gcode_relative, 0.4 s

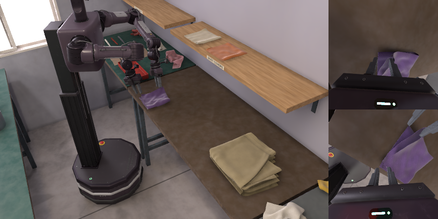R 304 70 49, 27 -8 -96, 92 -27 28, 22. L 436 143 49, 11 -29 -95, 46 -83 31, 34. Base. Camera 646 -1655 1176, -8 80 -59, 100 5 -7

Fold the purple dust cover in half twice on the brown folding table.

T1 G91 G1 X4.9 Y-12.9 Z23.5 A7.3 B5.6 C-7.7 S34.3
T2 G91 G1 X0.7 Y-2.2 Z20.9 A3.5 B2.4 C-0.3 S44.8
